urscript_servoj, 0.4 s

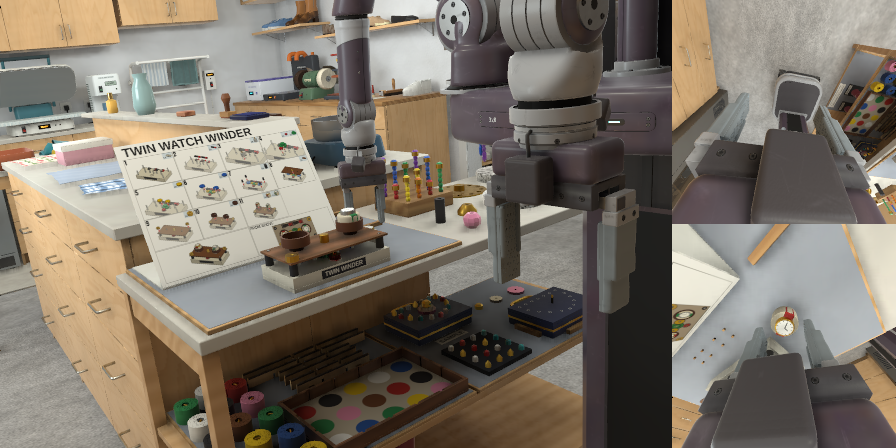R joints 90 43 33 100 4 4 27, 62 -515 66, 0 0 -100, -85 52 0, 54. L joints -2 21 31 104 0 23 2, 405 175 195, 0 0 -100, 0 -100 0, 94. Torso joints 794. Base. Camera 842 469 401, -56 -79 -26, -79 60 -10
servoj([1.5704, 0.7522, 0.5743, 1.7466, 0.0757, 0.0652, 0.4748]) # right
rq_move(108) # right
servoj([-0.0368, 0.3746, 0.5459, 1.8125, 0.0016, 0.4096, 0.0355]) # left
rq_move(0) # left
set_torso([0.794])
set_base([0.000, 0.000, 0.0000])

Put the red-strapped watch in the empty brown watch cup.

servoj([1.5707, 0.7969, 0.5832, 1.7106, 0.0832, 0.0492, 0.4757]) # right
servoj([-0.0375, 0.3745, 0.5459, 1.8124, 0.0010, 0.4098, 0.0366]) # left
